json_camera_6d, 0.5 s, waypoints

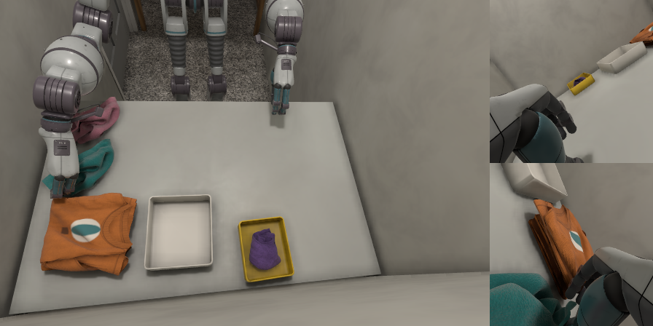R -525 53 745, -56 56 61, 37 83 -42, 31, tips 22 33 153, 30 83 154, 6 84 154. L 111 -209 942, -10 72 68, -8 -69 72, 42, tips 21 -27 153, 30 -89 155, 6 -89 155. Base. Camera 822, 13 -41 -90
{"right": {"position": [-0.525, 0.053, 0.745], "rotation": [0.741, 0.005, 0.671, 0.371, 0.830, -0.417], "gripper": 0.031, "thumb": [0.022, 0.033, 0.153], "index": [0.030, 0.083, 0.154], "middle": [0.006, 0.084, 0.154]}, "left": {"position": [0.111, -0.209, 0.942], "rotation": [-0.991, -0.018, -0.130, -0.082, -0.690, 0.719], "gripper": 0.042, "thumb": [0.021, -0.027, 0.153], "index": [0.030, -0.089, 0.155], "middle": [0.006, -0.089, 0.155]}, "base": [0.000, 0.000, 0.000]}

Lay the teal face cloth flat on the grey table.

{"right": {"position": [-0.518, 0.053, 0.750], "rotation": [0.742, 0.006, 0.671, 0.371, 0.829, -0.418], "gripper": 0.031, "thumb": [0.022, 0.032, 0.153], "index": [0.030, 0.083, 0.154], "middle": [0.006, 0.084, 0.154]}, "left": {"position": [0.110, -0.209, 0.942], "rotation": [-0.991, -0.018, -0.130, -0.082, -0.690, 0.719], "gripper": 0.042, "thumb": [0.021, -0.027, 0.153], "index": [0.030, -0.089, 0.155], "middle": [0.006, -0.089, 0.155]}, "base": [0.000, 0.000, 0.000]}
